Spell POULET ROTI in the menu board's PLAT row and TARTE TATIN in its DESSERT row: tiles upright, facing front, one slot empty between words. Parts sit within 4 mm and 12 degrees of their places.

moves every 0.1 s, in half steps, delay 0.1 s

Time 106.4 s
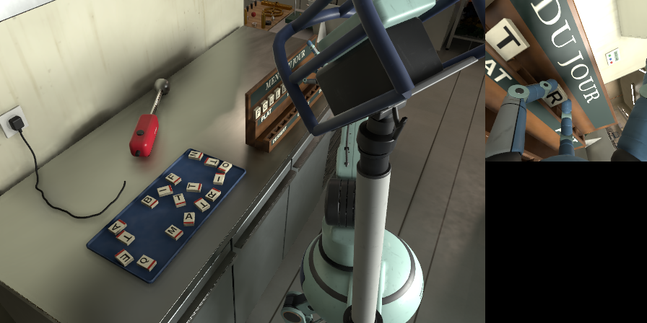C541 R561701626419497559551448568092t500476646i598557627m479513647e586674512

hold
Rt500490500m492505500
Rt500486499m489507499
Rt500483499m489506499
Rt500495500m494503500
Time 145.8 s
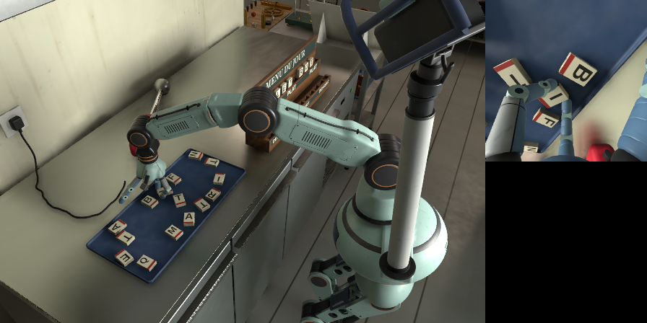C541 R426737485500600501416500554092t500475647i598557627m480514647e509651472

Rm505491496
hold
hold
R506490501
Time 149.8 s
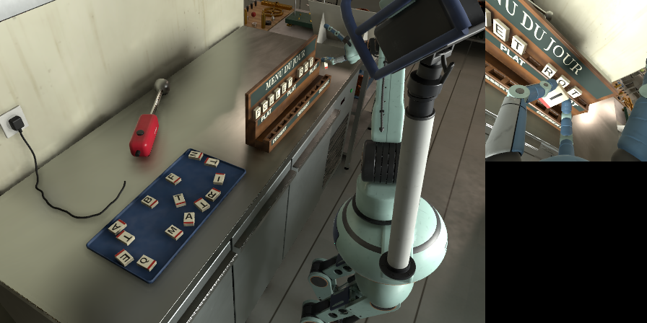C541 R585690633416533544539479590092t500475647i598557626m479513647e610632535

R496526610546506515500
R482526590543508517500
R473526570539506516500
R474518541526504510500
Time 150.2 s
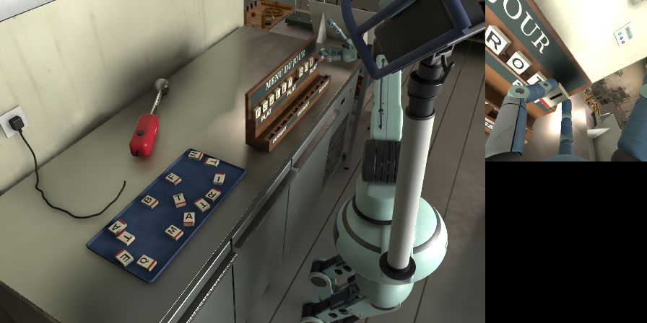C541 R585694654416508554546458578092t500475647i598557627m479513647e613655546

R478514522513502505500
R486508509506500501500
hold
R496502501
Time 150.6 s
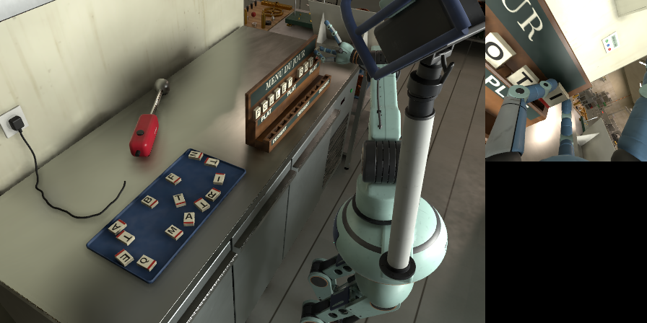C541 R582696659416500555548452573092t500475647i598557627m479513647e612661548

hold
hold
hold
hold
R498502500504500501500
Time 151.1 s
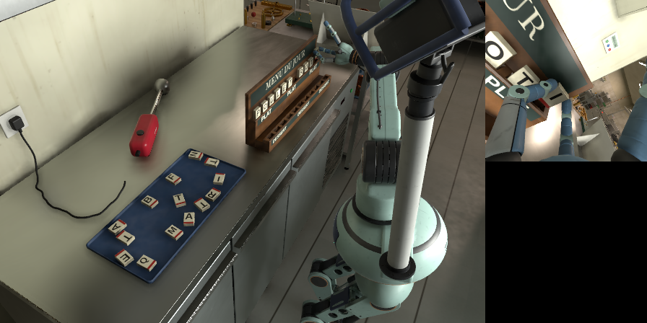C541 R582696659416500555548452573092t500475647i598557627m479513647e612661548

R498506500506500499500
R498514500
R498518500502500500500
R498520500
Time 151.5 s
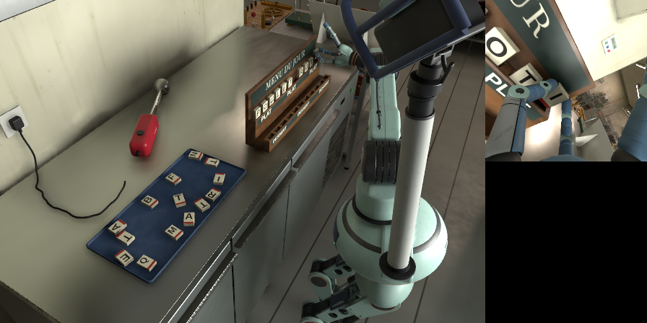C541 R582698659416498555548449572092t500475647i598557627m479513647e612663549

R500520500
R500516500
R500510500
hold
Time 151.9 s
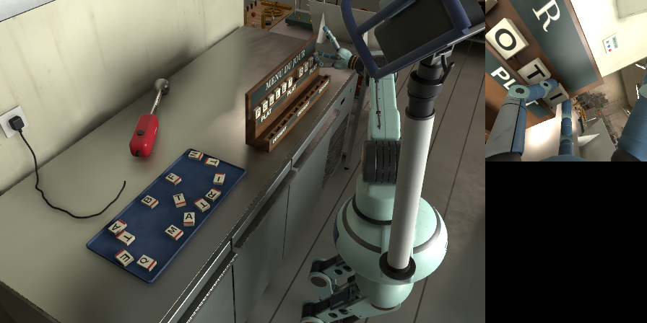C541 R582702659416498555548449572092t500475647i598557627m479513647e612665549

hold
hold
Rt500493500m490506500
Rt500490499m489506499
Rt500488499m489506499
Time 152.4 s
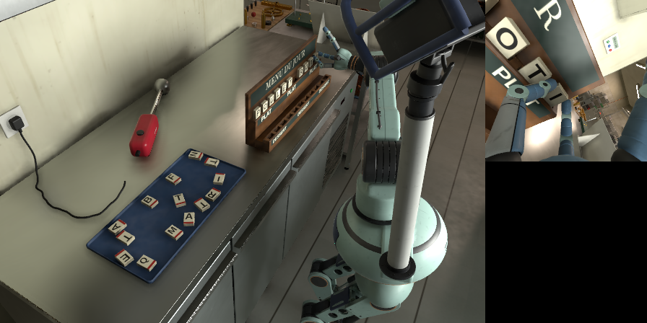C541 R582702659416498555548449572100t500470647i598557627m473516647e612666549

Rt500497500m495503500
Rt500505501m501500501
Rt500512501m503498501
hold
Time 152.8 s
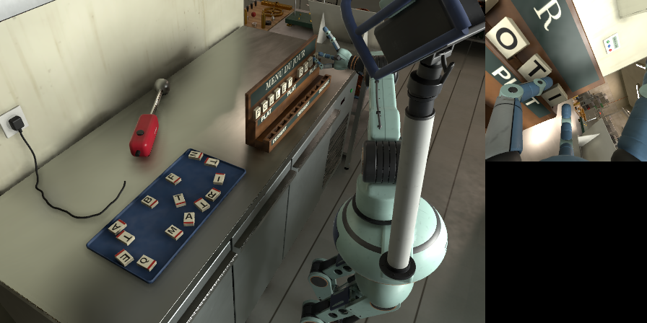C541 R582702659416498555548449572102t500471647i598557627m470518647e612666549

Rt500506500
hold
hold
R513502491
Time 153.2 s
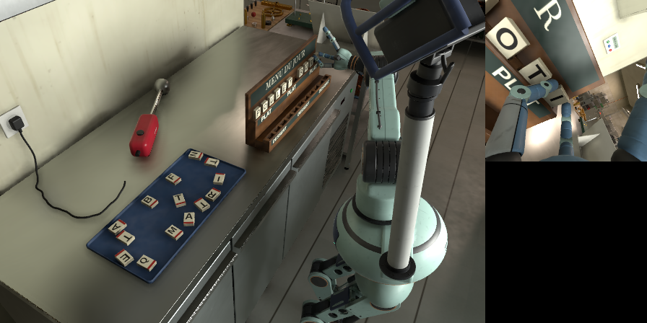C541 R582702659416498555548449572097t500477647i598557627m471517647e612666549

R527502480
R549498468
R565498460
R556500464
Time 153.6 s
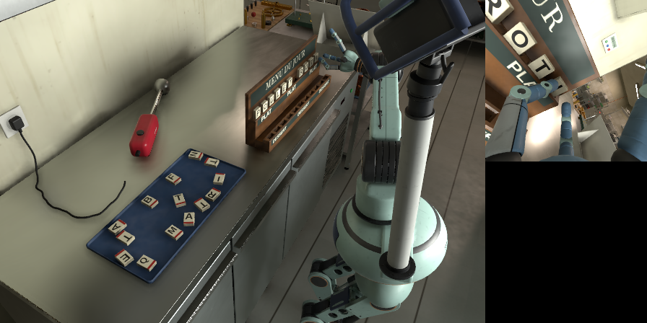C541 R591702652417498555548449571097t500477647i598557627m471517647e617661547

R537500476
R517500490
R505500497
hold
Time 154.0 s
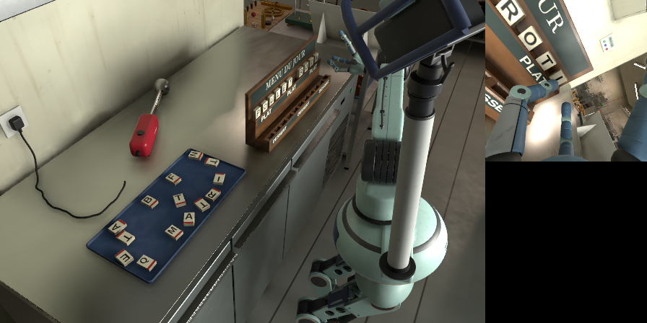C541 R596702649416498555548449572097t500477647i598557627m471517647e619659546

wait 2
B501504500
B503510500
B505517500
B506522500
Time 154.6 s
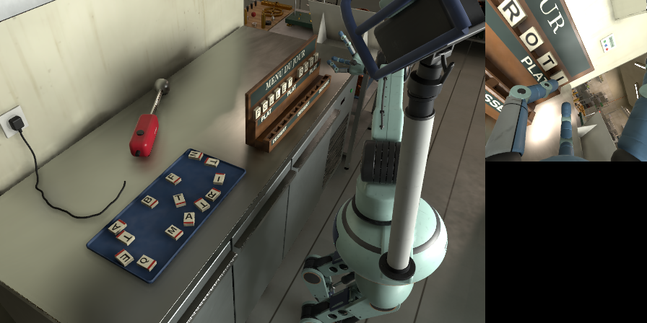C541 R595702647416498555548449572097t500477647i598557627m471517647e617659543

B507526500
B508530500
B508533500
B509535500
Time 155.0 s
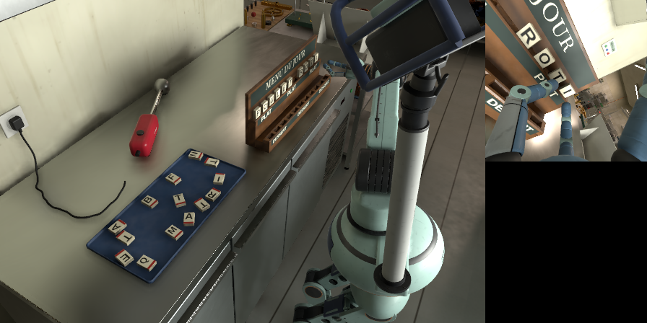C541 R588702637416498555548449572097t500477647i598557627m471517647e610659532

B510536500
B510536499
B510536499
B509534500
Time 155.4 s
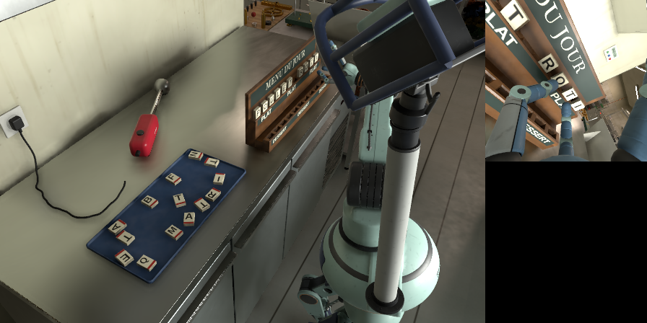C541 R580702623416498555548449572097t500477647i598557627m471517647e602659518

B508532500
B508530500
B507526500
B506521500
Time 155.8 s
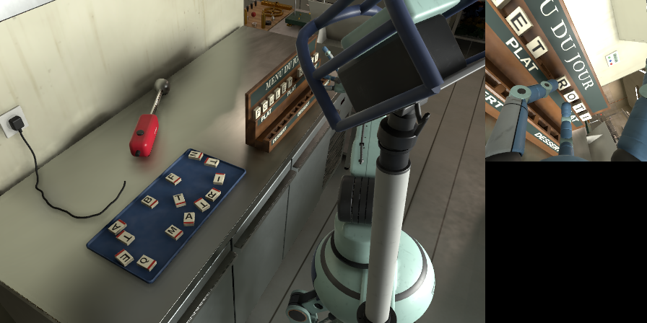C541 R573702612416498555548449571097t500477647i598557627m471517647e596659509

B504516500
B503511500
hold
hold
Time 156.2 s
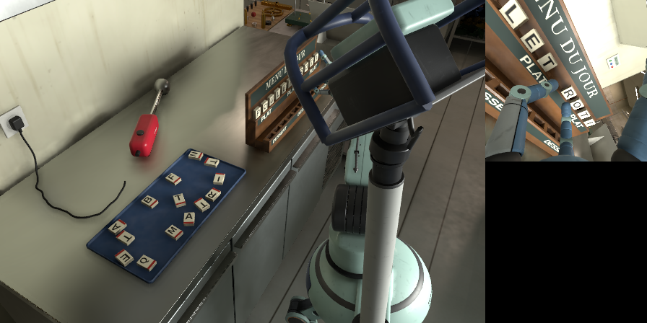C541 R569702605416498555548449571097t500477647i598557627m471517647e592659502

hold
hold
hold
hold
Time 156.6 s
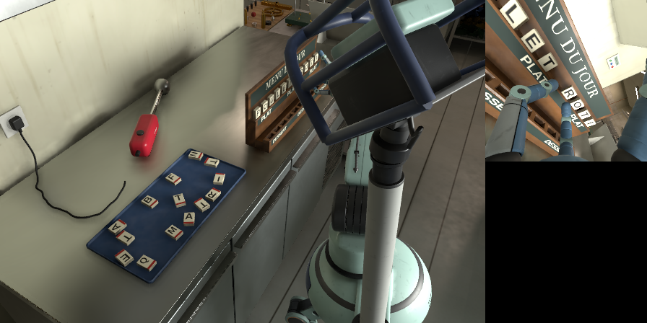C541 R569702605416498555548449572097t500477647i598557627m471517647e592659502

hold
Rm501499500
Rt500492500
Rt500491500
hold
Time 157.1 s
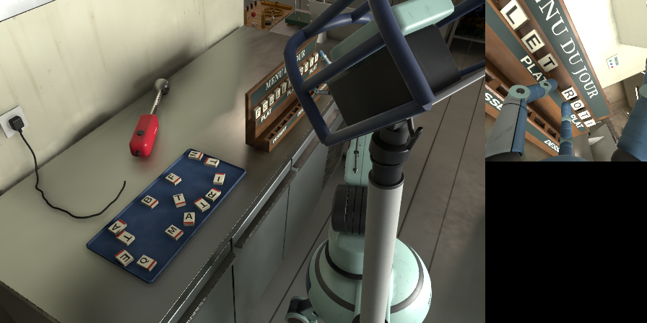C541 R569702605416498555548449572100t500471647i598557627m472516647e592659502

hold
hold
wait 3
R499500494498500500500
R497500485495500495500
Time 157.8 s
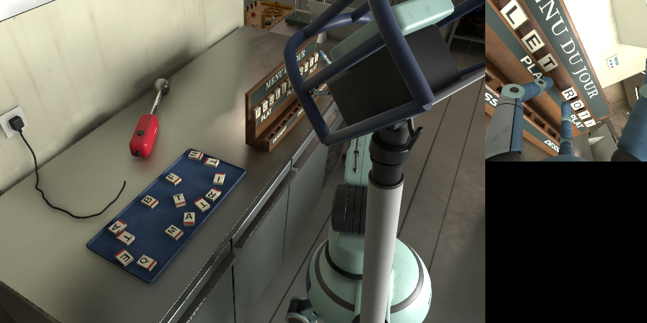C541 R569702605416498555548449572102t500468647i598557627m472516647e592659502

R485502470495492478500
R466504455495482460500
R445508436496474448500
R431512418496468439500
